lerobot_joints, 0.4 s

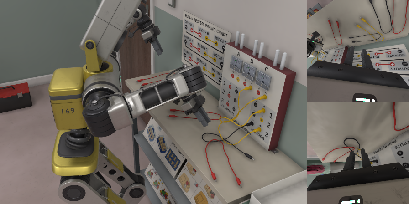R joints 104 -12 -118 87 77 -89 137, 453 30 63, 51 -39 -77, 61 79 0, 20. L joints 145 106 -104 129 100 -101 10, 312 387 244, 44 -15 -88, 31 95 0, 23. Torso joints 343. Base. Camera 111 -972 798, 10 85 -52, 99 -13 -1
{"right_j1.pos": 103.9, "right_j2.pos": -11.9, "right_j3.pos": -117.8, "right_j4.pos": 86.6, "right_j5.pos": 77.5, "right_j6.pos": -88.8, "right_j7.pos": 136.5, "right_grip.pos": 18, "left_j1.pos": 145.2, "left_j2.pos": 105.5, "left_j3.pos": -104.4, "left_j4.pos": 128.6, "left_j5.pos": 100.3, "left_j6.pos": -101.3, "left_j7.pos": 9.9, "left_grip.pos": 21, "t1.pos": 343.4, "forward.pos": 0.0, "left.pos": 0.0, "turn_left.pos": 0.0}

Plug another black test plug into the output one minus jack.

{"right_j1.pos": 103.1, "right_j2.pos": -11.3, "right_j3.pos": -118.7, "right_j4.pos": 86.5, "right_j5.pos": 76.4, "right_j6.pos": -87.9, "right_j7.pos": 136.2, "right_grip.pos": 18, "left_j1.pos": 145.2, "left_j2.pos": 105.5, "left_j3.pos": -104.4, "left_j4.pos": 128.5, "left_j5.pos": 100.3, "left_j6.pos": -101.2, "left_j7.pos": 9.9, "left_grip.pos": 21, "t1.pos": 343.4, "forward.pos": 0.1, "left.pos": 0.0, "turn_left.pos": 0.0}
